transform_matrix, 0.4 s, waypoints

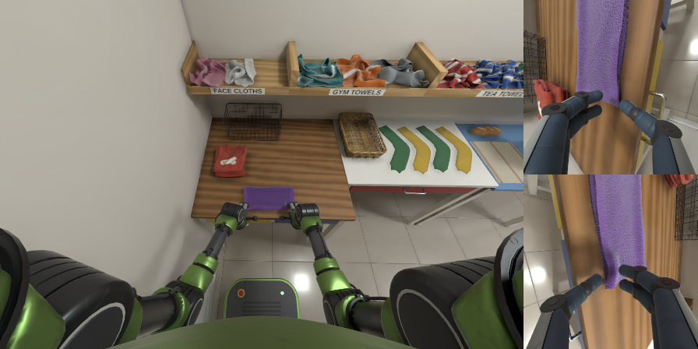R 499 -147 816, 67 14 -73, 73 -2 68, 22, tips 0 -20 146, 12 20 147, -12 19 146. L 499 82 815, 67 -16 -72, -73 2 -68, 23, tips 0 21 145, 12 -19 146, -12 -19 146. Base. Head 0 57. Camera 103 0 1769, 54 0 -84, 0 -100 0
right matrix: -0.083 0.734 0.674 0.499 0.990 -0.017 0.141 -0.147 0.114 0.679 -0.725 0.816; gripper: 0.022; thumb: 0.000 -0.020 0.146; index: 0.012 0.020 0.147; middle: -0.012 0.019 0.146
left matrix: -0.121 -0.732 0.671 0.499 -0.987 0.018 -0.158 0.082 0.104 -0.681 -0.725 0.815; gripper: 0.023; thumb: 0.000 0.021 0.145; index: 0.012 -0.019 0.146; middle: -0.012 -0.019 0.146
base: 0.000 0.000 0.000
head: 0.000 0.999

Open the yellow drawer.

right matrix: -0.071 0.654 0.753 0.531 0.994 -0.014 0.106 -0.220 0.080 0.756 -0.649 0.955; gripper: 0.043; thumb: 0.000 -0.031 0.146; index: 0.012 0.030 0.147; middle: -0.012 0.030 0.146
left matrix: -0.052 -0.488 0.871 0.411 -0.998 0.009 -0.055 0.137 0.019 -0.873 -0.488 0.826; gripper: 0.033; thumb: 0.000 0.026 0.145; index: 0.012 -0.024 0.146; middle: -0.012 -0.024 0.146
